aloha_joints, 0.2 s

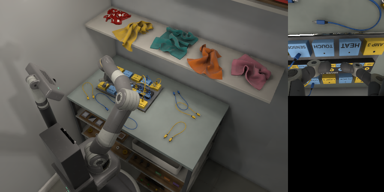R joints 21 33 85 105 -72 77 -45, 490 350 104, 28 9 -96, -19 98 4, 19, tips 0 -23 158, 30 125 157, 0 20 160, -30 125 157. Torso joints 533. Base. Camera -233 -691 1381, 46 48 -74, 73 -69 0
[0.364, 0.582, 1.475, 1.825, -1.251, 1.349, -0.777, 0.13, 0.000, -0.023, 0.158, 0.030, 0.125, 0.157, 0.000, 0.020, 0.160, -0.030, 0.125, 0.157, 0.533, 0.000, 0.000, 0.000]

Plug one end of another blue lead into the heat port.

[0.422, 0.642, 1.571, 1.852, -1.202, 1.406, -1.077, 0.13, 0.000, -0.023, 0.158, 0.030, 0.124, 0.157, 0.000, 0.020, 0.160, -0.030, 0.125, 0.157, 0.532, 0.000, 0.000, 0.000]
